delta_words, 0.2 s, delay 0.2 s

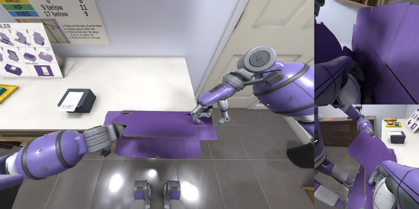R 181 343 152, 7 82 -57, -98 15 9, 36, tips 15 11 113, 15 81 113, 6 44 74, -10 40 66. L -88 488 229, 0 70 72, -100 0 0, 26, tips 15 -18 106, 16 -75 107, 6 -44 74, -10 -40 66. Base. Head 0 56. Camera 491, 0 83 56, 100 0 0

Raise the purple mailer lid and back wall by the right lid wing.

R up 20 away 32 tipaway 4 ccw 1 tipright 1 open 1t500500500i500501501m500499500r500500500 L left 2 down 11 tipnear 1 tipleft 1 close 1t507499501i500501502m500500499r500501500 B500500500
